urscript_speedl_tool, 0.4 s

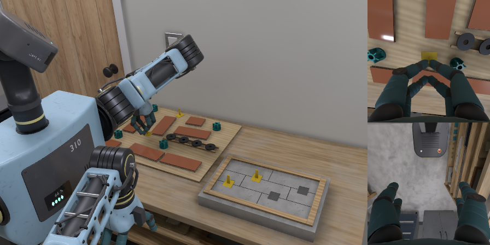R -161 620 527, 0 100 0, 48 0 88, 112, tips 19 -66 131, 19 66 131, -19 66 131, -19 -66 131. L -211 755 1214, 0 100 0, 95 0 -32, 0, tips 19 7 131, 19 -7 131, -19 -7 130, -19 4 130. Base. Camera 832, -4 52 86, 100 7 0

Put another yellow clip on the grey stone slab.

speedl(in_tool([0.000, -0.001, 0.000, 0.00, 0.00, 0.00]), a=5) # right
rq_move(0) # right
set_thumb([0.000, 0.000, 0.000]) # right
set_index([0.000, 0.000, 0.000]) # right
set_middle([0.000, 0.000, 0.000]) # right
set_ring([0.000, 0.000, 0.000]) # right
speedl(in_tool([-0.047, 0.180, -0.071, 0.01, 0.01, 0.56]), a=5) # left
rq_move(255) # left
set_thumb([0.000, 0.000, 0.000]) # left
set_index([0.000, 0.000, 0.000]) # left
set_middle([0.000, 0.000, 0.000]) # left
set_ring([0.000, 0.000, 0.000]) # left
set_base([0.000, 0.000, 0.000])
